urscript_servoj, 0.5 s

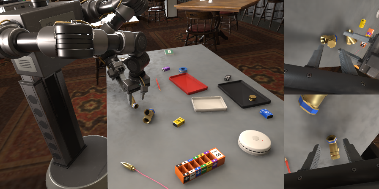R joints 95 8 -108 87 -67 19 24, 491 -34 54, -21 14 -97, -56 -83 0, 55. L joints 104 -9 -128 138 -69 -61 -66, 417 13 79, 59 -39 -71, 59 -39 70, 40. Torso joints 690. Base. Camera 860 -738 547, -37 78 -51, 92 38 -9
servoj([1.6542, 0.1339, -1.8846, 1.5166, -1.1648, 0.3374, 0.4260]) # right
rq_move(128) # right
servoj([1.8092, -0.1517, -2.2303, 2.4068, -1.2082, -1.0621, -1.1457]) # left
rq_move(162) # left
set_torso([0.690])
set_base([0.000, 0.000, 0.0000])

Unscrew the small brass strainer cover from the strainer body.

servoj([1.5855, 0.1158, -1.9061, 1.5013, -1.1306, 0.2751, 0.4246]) # right
servoj([1.7323, -0.0731, -2.1937, 2.3398, -1.1569, -1.0762, -1.3334]) # left
set_base([0.000, 0.000, -0.0002])
